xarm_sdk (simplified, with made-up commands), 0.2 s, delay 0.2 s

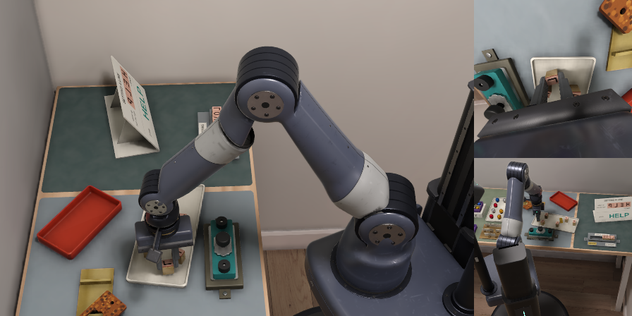R 425 -207 41, -1 0 -100, 97 -25 -1, 23. Base. Camera 670 630 1252, -30 -63 -72, -91 42 2
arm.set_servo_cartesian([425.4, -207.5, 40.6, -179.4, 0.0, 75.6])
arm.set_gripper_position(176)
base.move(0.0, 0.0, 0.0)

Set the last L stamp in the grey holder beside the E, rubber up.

arm.set_servo_cartesian([408.8, -228.3, 99.9, -179.4, 0.0, 66.9])
arm.set_gripper_position(100)
base.move(0.0, 0.1, 0.0)
